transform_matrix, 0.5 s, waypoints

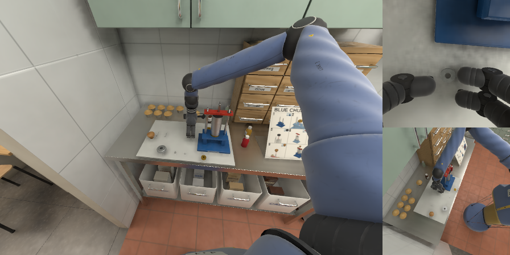R 760 -182 37, 0 0 -100, -94 34 0, 23, tips 0 -24 159, 15 22 160, -15 22 160. Base. Head -14 40. Camera 141 -26 632, 74 -18 -65, -24 -97 0
matrix: -0.336 -0.942 -0.003 0.760 -0.942 0.336 -0.004 -0.182 0.005 0.002 -1.000 0.037; gripper: 0.023; thumb: 0.000 -0.024 0.159; index: 0.015 0.022 0.160; middle: -0.015 0.022 0.160
base: 0.000 0.000 0.000
head: -0.244 0.698

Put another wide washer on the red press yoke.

matrix: -0.335 -0.942 -0.001 0.759 -0.942 0.335 -0.003 -0.182 0.003 0.000 -1.000 0.024; gripper: 0.020; thumb: 0.000 -0.022 0.158; index: 0.015 0.021 0.159; middle: -0.015 0.021 0.159
